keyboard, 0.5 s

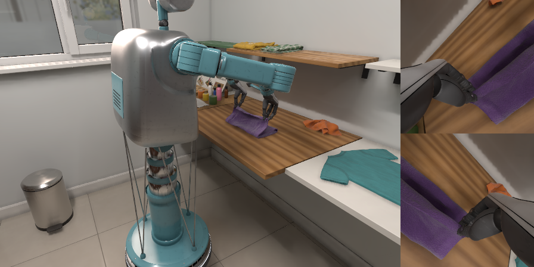R 323 455 1182, -21 97 -12, 84 24 48, 0, tips 16 37 125, 22 50 126, 5 50 125. L 204 454 1384, -21 97 -12, -84 -24 -48, 0, tips 16 -37 125, 22 -51 126, 7 -50 125. Base. Camera 1328, -1 41 91, 100 2 0

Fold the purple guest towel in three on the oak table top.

R> d21 f24 w12 k2 j3 L> d21 f24 w12 k2 j3
